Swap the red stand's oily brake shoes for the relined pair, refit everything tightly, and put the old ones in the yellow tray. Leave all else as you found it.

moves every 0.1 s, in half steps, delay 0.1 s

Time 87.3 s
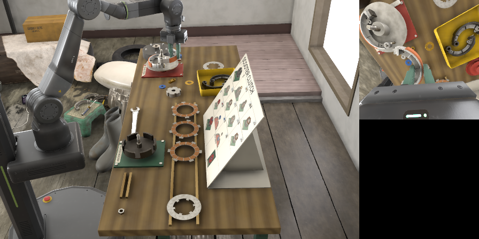C534 R478691664501600500594499466022e395612628

B507542500
B507537500
B506532500
B505527500
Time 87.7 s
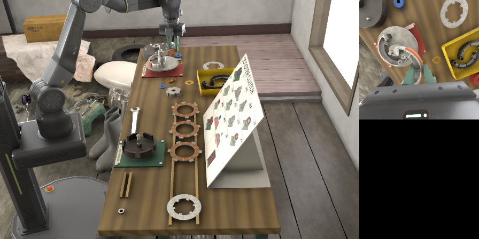C534 R476691682501600500594499466022e394612644

B504523500
B503517500
B502512500
B501506500
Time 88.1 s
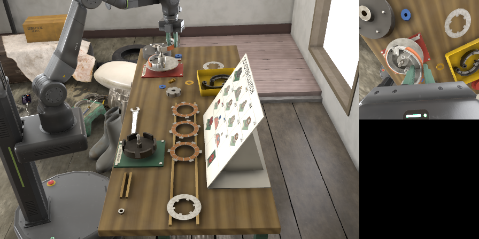C534 R475691691501600500594499466022e393612652

hold
hold
R498512501500488500500
R498528505500474500500
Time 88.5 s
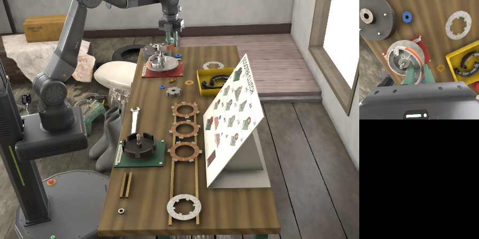C534 R475691691501600500594499467022e393613653

R498544510500464500500
R500552509500462500500
R498548505500470500500
R498536501500482500500
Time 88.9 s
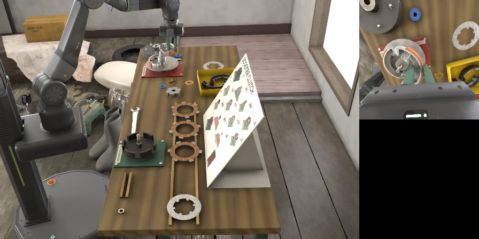C534 R475701694500600500600500492022e395615655

R497516499500492500500
R499504498
hold
hold
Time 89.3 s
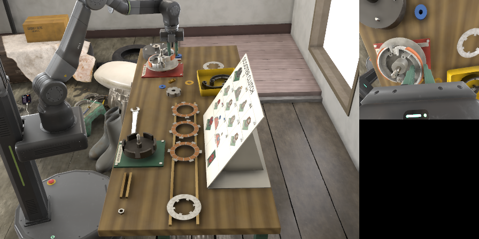C534 R475705694500600500600500498022e396616656

R499500498502498499500
R499502498
R499510498
R497518499
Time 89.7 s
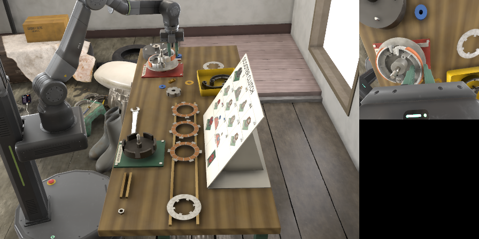C534 R475706694501600500600499499022e396616656

R497524499
R499522498
R499524498
R499520498
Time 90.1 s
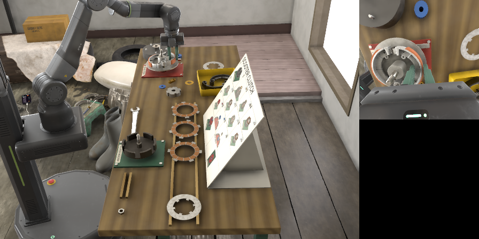C534 R475712694501600500600499499022e398617657

R499512498
hold
hold
R497500499500500500510
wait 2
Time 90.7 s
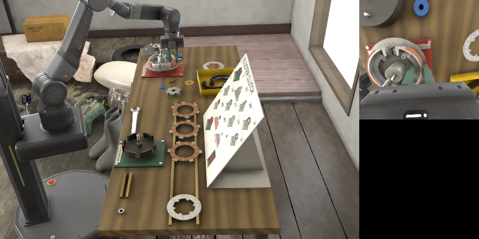C534 R475713694501600501600499499022e398618657

hold
hold
hold
R499486498
R499466498
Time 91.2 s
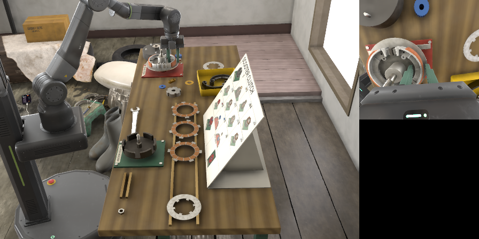C534 R475714694500600500600500499032e398618657

R498444492500504500500
R496428484500512500500
R495432464500526500500
R495454437500544500500
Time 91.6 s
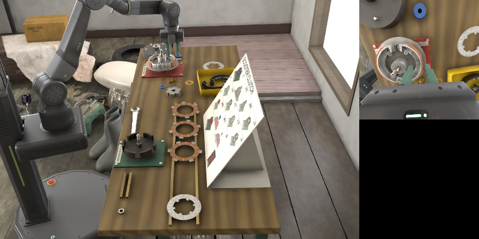C534 R475701692501600500600499492032e394613653

R493486416500554500500
R492516405500556500500
R491546412500556500500
R493568429500556500500
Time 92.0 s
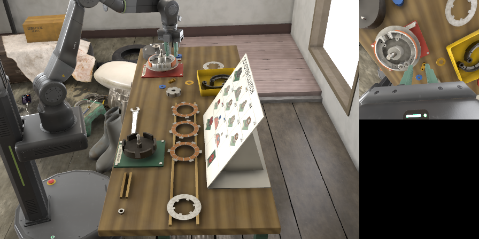C534 R474701674501600500589500455032e392609644

R495570451500548500500
R496560475500534500500
R497538490500520500500
R498516496
